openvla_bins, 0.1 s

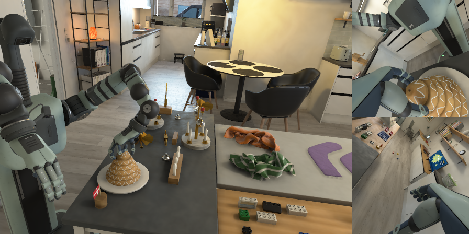R -287 147 534, -6 91 41, 83 28 -49, 81, tips 13 -10 103, 18 89 104, 3 90 105, -11 90 102. L -198 139 891, -7 91 42, 89 -13 44, 57, tips 12 -4 105, 20 -74 106, 5 -74 105, -8 -34 53. Base. Camera 616, 6 -91 -41

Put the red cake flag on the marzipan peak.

128 128 128 128 128 128 255 128 128 128 128 128 128 128 128 128 128 128 128 128 121 124 128 130 129 122 128 125 128 128 131 128 128 131 128 128 128 128 128 128 128
